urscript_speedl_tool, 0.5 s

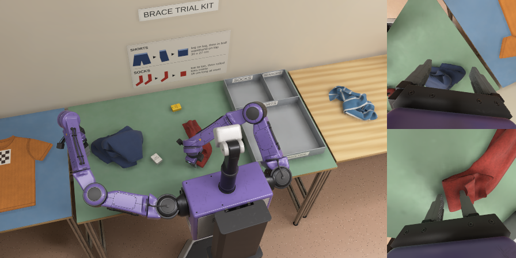R 32 1745 1106, 12 97 21, 47 -24 85, 40. L -508 1548 1048, 0 100 0, -80 0 61, 92. Base. Camera 1770, 1 80 60, 100 -1 0

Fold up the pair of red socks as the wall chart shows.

speedl(in_tool([0.001, 0.000, 0.007, 0.00, 0.00, 0.00]), a=5) # right
rq_move(147) # right
speedl(in_tool([0.000, 0.000, 0.000, 0.00, 0.00, 0.00]), a=5) # left
rq_move(5) # left
set_base([0.000, 0.000, 0.000])
